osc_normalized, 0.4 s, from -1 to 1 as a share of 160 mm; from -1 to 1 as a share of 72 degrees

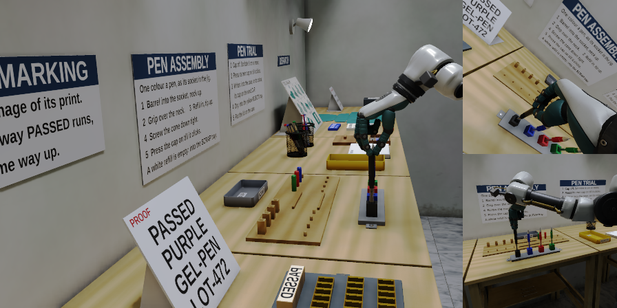R 548 -281 170, 6 -7 -100, 63 -77 9, 0, tips 15 39 124, 24 53 125, 6 52 125, -10 40 63, -21 39 58. Base. Camera 1478 355 394, -62 -76 -20, -77 64 -5

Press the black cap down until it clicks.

[-0.003, 0.002, 0.037, -0.002, -0.002, 0.000, 1.00, 0.000, 0.000, 0.000, 0.000, 0.000, 0.000, 0.000, 0.000, 0.000, -0.001, 0.007, -0.020, -0.003, 0.007, -0.013, 0.000, 0.000, 0.000]
